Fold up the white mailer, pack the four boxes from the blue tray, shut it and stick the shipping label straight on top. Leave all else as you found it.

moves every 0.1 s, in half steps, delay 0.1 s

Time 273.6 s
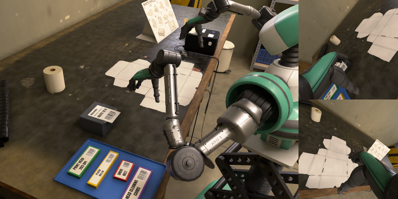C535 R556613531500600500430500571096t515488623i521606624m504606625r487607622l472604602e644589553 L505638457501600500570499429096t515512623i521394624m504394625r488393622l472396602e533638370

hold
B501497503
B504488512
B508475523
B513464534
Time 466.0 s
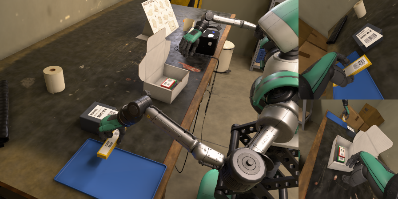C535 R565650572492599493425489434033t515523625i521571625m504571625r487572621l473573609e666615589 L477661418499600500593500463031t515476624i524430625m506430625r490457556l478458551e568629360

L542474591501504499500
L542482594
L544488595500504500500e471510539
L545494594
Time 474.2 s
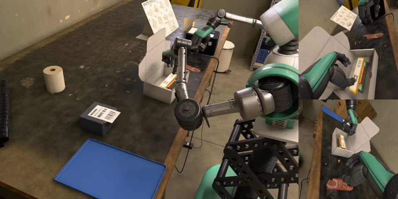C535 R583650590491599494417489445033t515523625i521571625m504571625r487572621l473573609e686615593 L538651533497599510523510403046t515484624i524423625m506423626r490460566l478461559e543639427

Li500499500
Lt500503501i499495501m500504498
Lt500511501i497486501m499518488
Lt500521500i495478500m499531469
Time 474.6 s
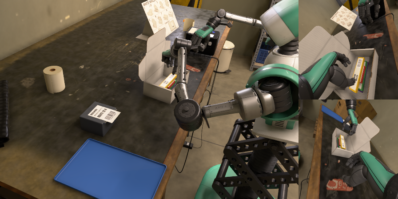C535 R583650590491599494417489445033t515523625i521571625m504571625r487572621l473573609e686615593 L538651533498599510523511403049t515486625i523420626m506426624r490460566l478461559e543639426

Lt500522498i494479498m500527460
Lt500517497i494486497m501514467
Lt500509498m501501482
Lm501501491
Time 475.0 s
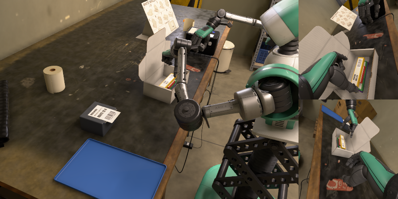C535 R583650590491599494417489445033t515523625i521571625m504571625r487572621l473573609e686615593 L538651533498599510523511403069t515510623i516396624m506457581r490460566l478461559e543639426

Lm500500495
hold
Rt500497500i500505501m500497498r500499500 Lm500500499
Rt500487502i498515502m501484488r501490497l501496499
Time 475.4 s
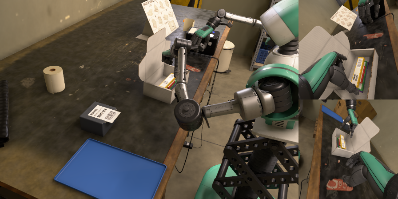C535 R583650590491599494417489445033t515523625i521571626m504571625r487572621l473573609e686615593 L538651533497599510523511403072t515512623i515396624m506456574r490460566l478461559e543639426

Rt500475501i496523501m502474469r502472478l504478490
Rt500471498i495528497m502478459r503469456l507466472
Rt500478496i496520496m502490464r502482457l505473456
Rt500488497m501498483r500497470l501489463
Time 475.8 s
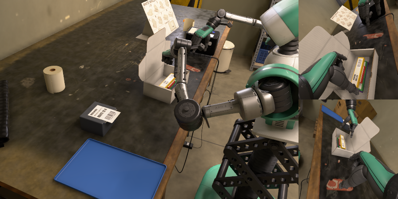C535 R583650590491599494417489445055t515500626i517595627m506545595r489543598l477550598e686615593 L538651533497599510523511403072t515512623i515396624m506456574r490460566l478461559e543639426

Rm500499494r500501487l500500480
Rm500500497r500500495l501500496
Rr500500498l501500498
R491492498500494503500t500511502i500489502 L492492491503508503500t500490501i500505501
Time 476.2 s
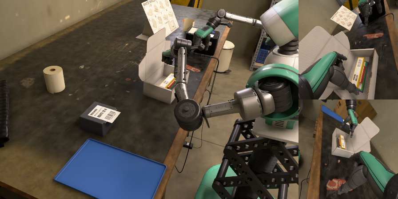C535 R583650590491599494417489445071t515488623i515606624m506543575r490540567l479538561e686615593 L538651533498599510523511403072t515512623i515396624m506456574r490460566l478461559e543639426

R475480492502484510500t500516502i500484502r500500499 L479480476507520507500t500485501i500511501
R462470488502478515500t500515501i500485501 L468470464509530511500t500485501i500512501
R458468487502476515500t500510500i500489500 L464468460509532511500t500488500i500508499
R460468488502474515500t500509500i500496500 L464468462510532509500t500494500i500509499
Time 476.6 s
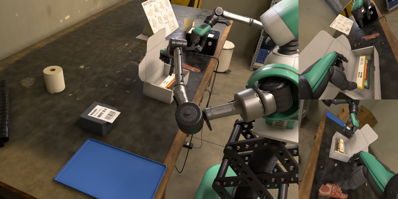C535 R578646589485599494424485437050t515502625i515590626m506543574r490540566l479539560e681616594 L534647529494599515510515402052t515498624i515407626m506456574r490460566l478461559e543639421

R461468490502474515500t500506500i500496500 L464468462510534509500t500494500i500509500
R461468490501476517500t500504500i500496500 L464468462509534511500t500496500i500506500
R460468488501476517500t500500499i500498500 L465468461511532512500t500496500i500503500
R460468488502476515500t500506500i500494500m500500498r500501498l500501498 L465468461511532512500t500490499i500509499m500500498r500499498l501500499
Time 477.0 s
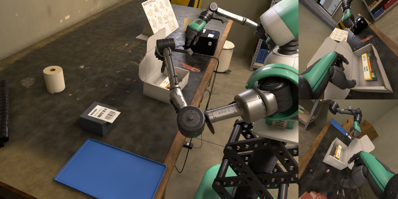C535 R569639586475597491439478424038t515510625i515584626m506543574r490540566l479539560e671618596 L526640521492597524484523404039t515490624i515417625m506456574r490460566l478461559e543637415

R460468488502476515500t500499500i500500499m499500500r500501500l500501500 L465468461509534511500t500501500i500501500m500501500r500499500l501500500
R460468488502474515500t500504500i500495500m500500499r500500499l500500499 L464468462510534509500t500501500m500500501r500500501
R460470488501474514500t500499500i500502500m500500501r500500501l500500501 L464468462510532509500m500500501l500500501
R458470493501476514500i500501500 L462468464509532511500t500501500i500498500
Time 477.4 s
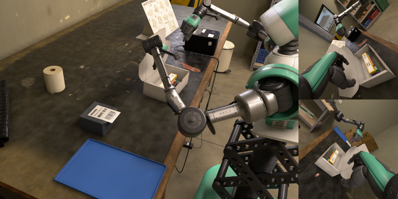C535 R558631583465593486460472413033t515513624i515580625m506543573r490540565l479539559e659618596 L517632512492593536457529415035t515488624i515419625m506457574r490460566l479461559e543636413

R454474497502474513500 L462468464509534511500
R451478502502474510500t500499500e421484481 L459472477508534509500
R447482506501472508500e408476471 L452478497505534507500
R451486510500474506500e406470465 L451484516503532503500
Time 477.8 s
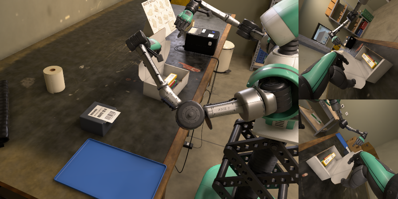C535 R548626583461590480480470407035t515512625i515582625m506543574r490541566l478539560e644617593 L509626506495590544435530430036t515488624i515418625m506457574r490460566l479461560e541632417

R458494511501478501500 L458490527501526501500
R462496512501482501500 L463494529500522500500
R471496509500486500500 L472494526499518501500
R485496502501492499500 L487496515499510501500
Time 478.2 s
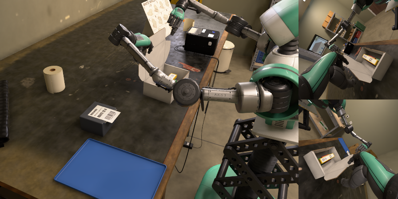C535 R539624585463589473497469405035t515512624i515582625m506543574r490541566l478539560e624610583 L500624512504589546423532445036t515488624i515418625m506457574r490460566l479461560e539621434

hold
hold
hold
hold
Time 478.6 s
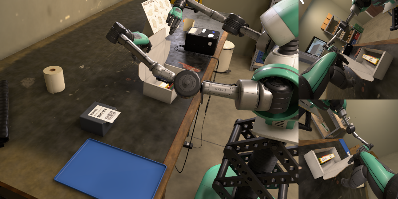C535 R538624585464589472498470405035t515512624i515582625m506543574r490541566l478539560e618606578 L499623513504589545421531447036t515488624i515418625m506457574r490460566l479461560e540616440

hold
L499502501
R501498501
hold
hold
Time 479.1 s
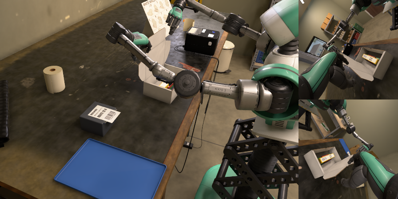C535 R538624585464589473498470405035t515512624i515582625m506543574r490541566l478539560e618606578 L499624513504589545421531447036t515488624i515418625m506457574r490460566l479461560e540616440

R500500500
hold
R491518486 L505518512
R480542469 L512546529
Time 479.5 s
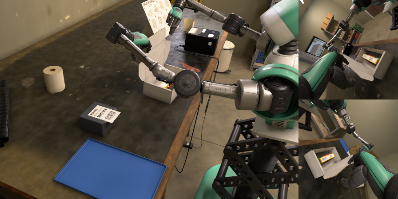C535 R538624586464589473498470405035t515512624i515582625m506543574r490541566l478539560e617606578 L499624513504589545421531447036t515488624i515418625m506457574r490460566l479461560e540616440

R475554465500502500500 L515558537500498500500
R478552467499504501500 L515550535500494500500
R489534477500516503500 L515532519500484503500
R505512488500530503500e572534548 L513512501502470504500e499550438
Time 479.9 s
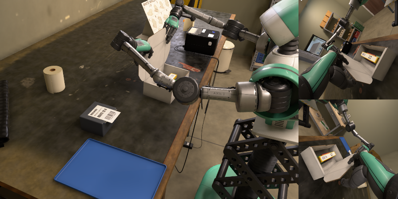C535 R533634579464589473497470405035t515512624i515582625m506543574r490541566l478539560e619614580 L501634520503589545422530445036t515488624i515418625m506457574r490460566l479461560e541623440

R517498493502536504500 L514498491503464505500
R518496495502538504500 L515496489503462503500
R515498495502538504500 L514498491503462503500
R515500492499538504500 L514500494503462503500
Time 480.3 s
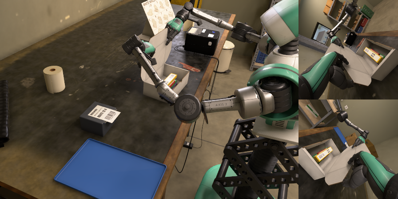C535 R535636577456589486472472408036t514512624i515582625m506543574r490541566l478539560e635620589 L504636519488589545439529426036t514488624i515418625m506457574r490460566l479461560e541633427

R515500489499540504500 L517500493503462503500
R515500489499540504500t502499500 L519500493504462504500
R516500491500538506500i499499500 L518502495504462504500
R516500491500538506500t503499500e557486511 L518502495506462502500t503500500
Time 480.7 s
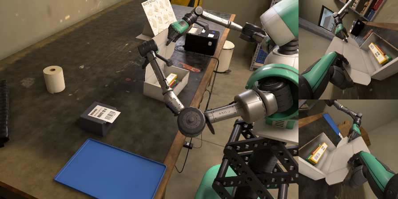C535 R538636575451587500448471420036t513512624i516582625m506543574r490541566l478539560e650621594 L507636518473587541461529413036t513488624i516418625m506457574r490460566l479461560e544638415

R515502489502538507500i498499500e551482508 L518502495506462502500i499501500
R515504486502538507500t504499500 L521504495506464505500t504500500
R515504484501538508500 L522504496507464507500
R515504484501538508500 L524504497507464507500
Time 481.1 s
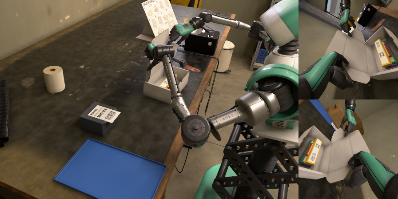C535 R541637573449585515429469437036t514511624i515582625m506543574r490541566l478539560e661619596 L510637517460584535485532407036t514488624i515418625m506457574r490460566l479461560e546640406

R511502488499528507500t503500500 L517502499504472504500
Lt503501501
Rt503501500
hold
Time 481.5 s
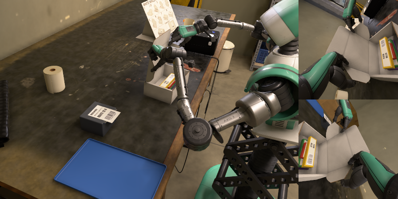C535 R543637572448582523422465448036t515511624i514581625m506543574r490541566l478539560e665618596 L513637516453582531499535406036t515489624i515419625m506457574r490460566l479461560e547641404

Rt502500500i500499500 Lt502501500i500501500
R499502499500498500500t500500501i500495500 L500502503500502500500t500501499i500505500
R494504495500494500500 L502504507500506500500
R498506490501490499500i501495500 L507506507499510499500i500505500
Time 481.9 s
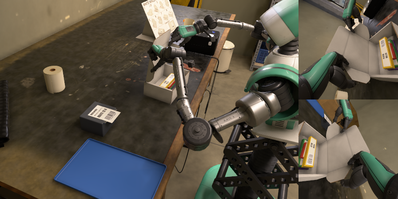C535 R542637571448582522423465447036t515510625i514578625m506543574r490541566l478539560e665618596 L513637517453582532498535406037t515491624i515422625m506457574r490460566l479461560e547641404

R503504487503490497500t501499499i501495500 L513506503497512500500i500505500
R508504485501490496500t501498499i500495500 L516504500496512499500t501499500i500505500e498490496
R508504485501488496500i500495500 L516504500496510499500i500505500
R506502487501488496500i500496500 L514502502496510499500i500505500
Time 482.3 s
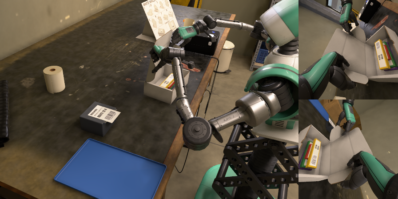C535 R543639569448583519426468441036t514506624i515572625m506543574r490541566l478539560e664618596 L515638517456584533490532406036t514492624i515428625m506457574r490460566l479461560e547641404

R506502487502488494500i500495500 L514504502496512499500i500505500
R506502487502488494500i500495500 L513502503496512499500i500505500
R505502488501490496500i500495500 L513502503496510499500i500505500
R502502489501490496500i500495500 L513502503493510499500i500505500
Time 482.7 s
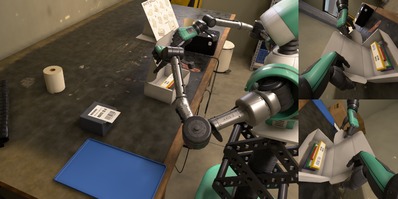C535 R544639566450585516431472434035t514505624i515567625m506543574r490541566l478539560e663618596 L518639518460585534482529406033t514493624i515434625m506457574r490460566l479461560e547640404

R502502489502488494500i500495500 L511502502493512499500i500505500
R502502489504488496500i500495500 L509500502496512499500i500505500
R502502491503488497500i500495500 L507502504496510499500i500505500
R501500493501490496500i501495500 L507502504496510499500i500506500
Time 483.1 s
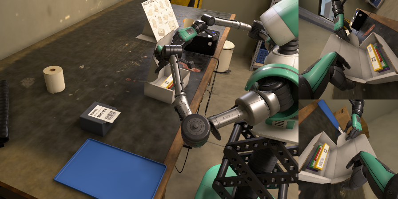C535 R545640564452586513436475427032t513505624i515561626m506543574r490541566l478539560e661618596 L520640519463587534474525407031t514493624i515440626m506457574r490460566l479461560e546639406

R500500494502490494500i501495500 L506502505496512499500i501506500
R498500493504488496500i501495500 L503500505494512500500i501506500
R498502493503488497500i500495500 L504500504494512500500t502495501
R498502496501490496500t501505501i500496500 L503500503496510499500t502488500i501507497m500500499r500500498l500500499
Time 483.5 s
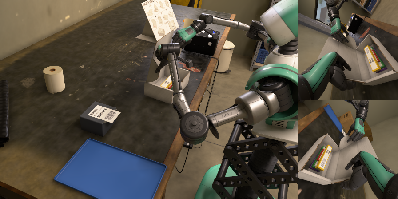C535 R545640562453588511442479422030t514504624i517555626m506543574r490541566l478539560e659618596 L522640519466588533466521408028t514494624i516446626m506457574r490460566l479461560e545638408

R498500496502490494500t502512500i501493497m500500499r500500499l500500499 L503500503496510499500t502481499i502512494m500500497r500500497l500500497
R500498497503492497500t502519499i502488494m500500497r500500497l501500497 L500500503497508500500t502479498i503513493r500500497l501500497
R499500499t502521498i502487493 Li501508496m500500497r500500497l501499497
Ri502493496m500500497r500500497l501501497 Lt501487498i501507498m500500497r500500497l501499497
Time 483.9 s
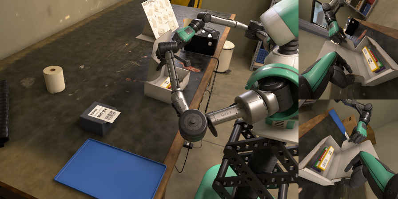C535 R544640562455589510446482418013t515516624i518544621m506543572r490540564l479539558e656618595 L522640520468589533460519410004t515477623i520460620m506457572r490460563l479461557e544638411

Rt501514498i501492498m500500497r500500497l501500498 Lt501490498i500506499m500500497r500500497
R501498499m500500497r500500497l500500498 Lt501489498i501507498m500500497r500500497l500500498
Rt501511498i501493498m500500497r500500497l500500498 Lt502487497i502509495m500500497r500499497l500500498
R498498496t501515497i501492496m500500497r500500497l500500498 L503500505t502484496m500500497l500500498
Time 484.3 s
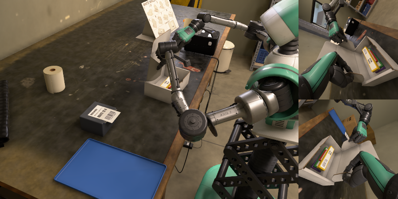C535 R544640562455589510446482418002t515524623i519538621m506543569r490540561l479540555e656619595 L522640520468589533460519410001t515475623i519462621m506456568r490460560l479460554e544638411

R492498491t501516497m500500497l500501498 L504500514t502483496m500500497r500499498l500499498
R497504489502500504500m500500497r500501497l500501498 L509506511502500504500m500500497r500499498
R511512488506500511500t501517496m500500497l500501498 L517514499505500510500m500499498
R522522487509500516500m500501498 L525522490508500518500r500499499l500499499
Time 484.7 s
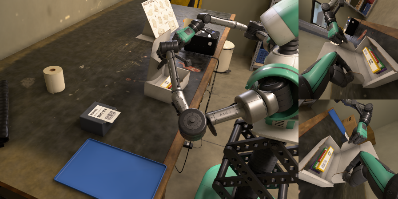C535 R544641560453588511446481418001t515525624i519538621m506544565r490541558l478541552e655619595 L523641521466588534460519410000t515474623i519461621m506456564r490459557l478459552e544638412

R526526486513500522500r500501499l500501499e553500504 L528526487513500522500
R528532487513500525500t502515496i502491495m500501499 L529530486514500526500
R526534486513500528500 L526534486516500527500t502485497i502511495m500499499r499499499
R525538487516500527500r499502499 L525538487514502526500
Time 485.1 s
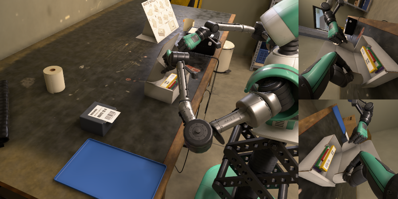C535 R549646557440578518449480416001t515526624i519539621m506545563r490542556l478542551e666619596 L528645519452577541457520412001t515474623i519460621m506455563r490458556l478458551e548642403

R521540489514500526500 L523538489514502526500
R516538491511500523500 L519538490511500523500
R512536492510500519500 L517536493510500519500
R508526494506498514500 L511526497508502512500
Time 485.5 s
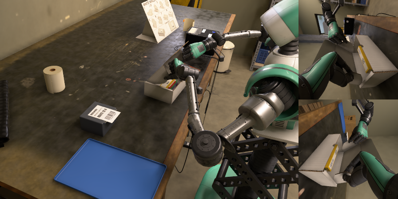C535 R554653555427563526453480414001t515526624i519539621m506545563r490543556l478542551e676621595 L533652516439563548453520414002t514474624i519461621m506455562r490457556l478458551e554646393

hold
R500504500500500500500
L499502501500500500500
hold
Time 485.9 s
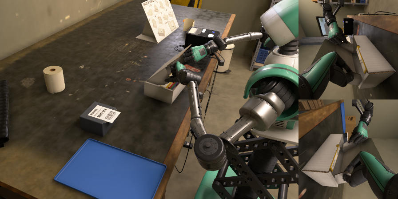C535 R554655554424559527454480414001t515526624i519539621m506545563r490543556l478542551e678622594 L534654516437560550452521415002t514474624i519461621m506455562r490457556l478458551e557647390

Rt502512498
Rt501506499i501495498
Rt500500499i500501500
Rt500499500
Rt500499500i499502501
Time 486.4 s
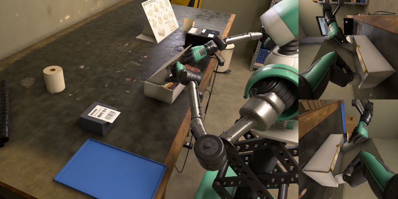C535 R554655554424560527454480414003t514524624i519539621m506545563r490543556l478542551e678622594 L534654516437560550452521415002t514474624i519460621m506455562r490457556l478458551e557647390

Rt500499500i499502501 Li502512493
Rt501498499i500503501
Rt501494500i498516502m500499505r500499502l500500502
Rt501489500i497526504m500498507r500498506l501498505
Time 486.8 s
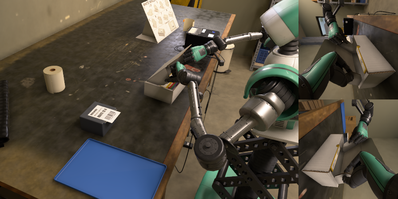C535 R554655554424560527454480414007t514521624i518540622m506545563r490543556l478542551e678622594 L534654516437560550452521415002t514474624i519461621m506455562r490457556l478458551e557647390

Rt502483500i497534503m500499509r500498504l501497505
Rt501488500i498522501r500498506l501498505
Rt500497501i499512500m500501503r500499505l500500503
Rt499504500m500500502l500500502
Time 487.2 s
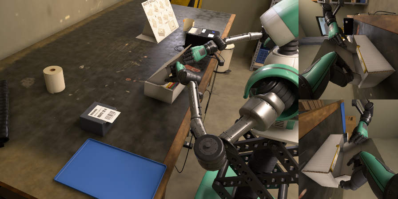C535 R554655554424560526454480414039t516505624i515575626m506543572r490540562l479539557e678622594 L533654516437560550452521415002t514474624i519461621m506455562r490457556l478458551e557647390

Rt500507501i500502500m500500502l500500502
R503496500t500506500r500500501
R510492498t500505500
R518486495t500505500
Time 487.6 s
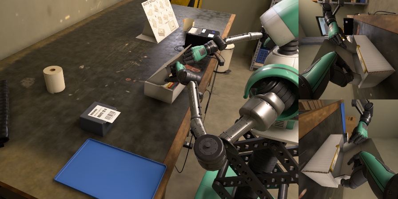C535 R555655554424560526454480414034t515512624i515577626m506543574r490540566l478539559e678622594 L533654516437560550452521415002t514474624i519461621m506455562r490457556l478458551e557647390

R524482492
R526478491
R532484512
R538490547
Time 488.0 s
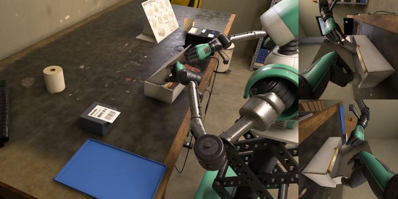C535 R559651553424559527454480414030t515515625i515578626m506543574r490540566l478539559e682620594 L533654516437560550452521415002t514474624i519461621m506455562r490457556l478458551e557647390

R540494570
R531484570494506495500
R518472558487510488500
R498462533481514483500 Lt504486496
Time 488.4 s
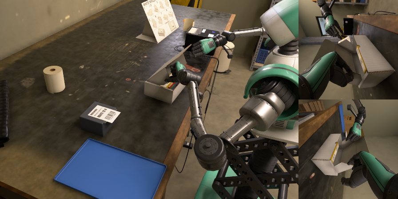C535 R567649564426561527452479415030t515516625i515578626m506543574r490540566l478539559e694614590 L533654516437560550452520415002t514474624i519461621m506455562r490457556l478458551e557647390

R484458512476518479500
R476456506475522477500
R475454504475522477500
R476454503475520477500
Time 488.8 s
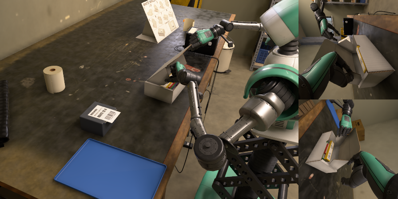C535 R564640569441577524436473428030t515516625i515578626m506543574r490540566l478539559e690614592 L533654516437560550452521415002t514474624i519461621m506455562r490457556l478458551e557647390

R476456503475520477500
R476456503475520477500
R476456503475520477500e445488510
R476456503476520479500e445486508
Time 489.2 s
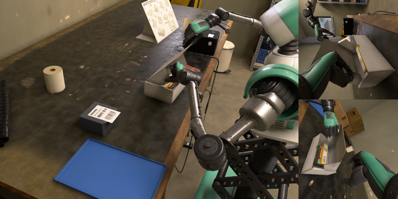C535 R560631570458589515422473444030t515516625i515578626m506543574r490540566l478539559e678615595 L533654516437560550452520415002t514474624i519461621m506455562r490457556l478458551e557647390

R476458503476520479500
R476458506475520477500
R476460503476520479500
R474464490479524484500 L501500501t504486497i503513493
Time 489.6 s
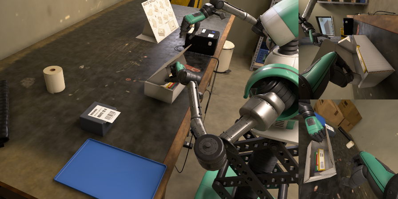C535 R556623570473596505412477459030t515516625i515578626m506543574r490540566l478539559e665612596 L533654516437560550452520415002t514474624i519461621m506455562r490457556l478458551e557647390

R472472478484530491500
R471486458490534499500
R471496445498538506500
R471500437501538508500
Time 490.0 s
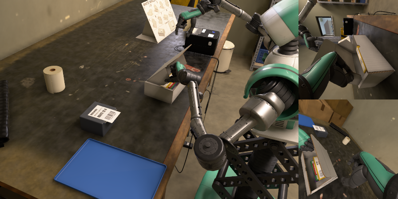C535 R549617564480598498403479485030t515516625i515578626m506543574r490540566l478539559e656609595 L534654516437560550452520415002t514475624i519462621m506455562r490457556l478458551e557647390

R471502437501538508500
R469502438499538510500e448480486
R471502437499538510500e438478480
R472504435499538510500e426480472
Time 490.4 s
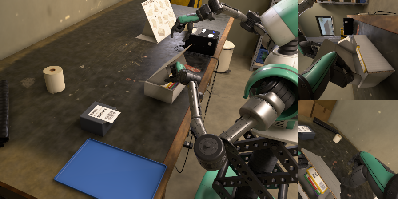C535 R542617551473596505405473512030t515516625i515578626m506543574r490540566l478539559e646606593 L533654516437560550452520415002t515475624i519462621m506455562r490457556l478458551e557647390

R476508433501534508500e426478466
R486516437500522506500e439490470
R499520441500510503500e456498477
R508532446e468500482 L501502501
